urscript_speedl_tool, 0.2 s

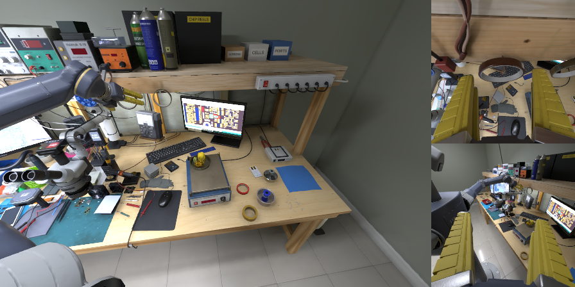R 327 100 143, -92 13 36, 38 14 92, 110. L -394 259 653, -2 61 79, 98 -15 13, 102. Camera 740, 0 59 80, 100 0 0

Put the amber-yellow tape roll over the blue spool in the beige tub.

speedl(in_tool([-0.083, 0.045, 0.057, -0.08, -0.14, 0.02]), a=5) # right
rq_move(49) # right
speedl(in_tool([-0.066, 0.001, -0.088, 0.00, 0.00, 0.00]), a=5) # left
rq_move(18) # left
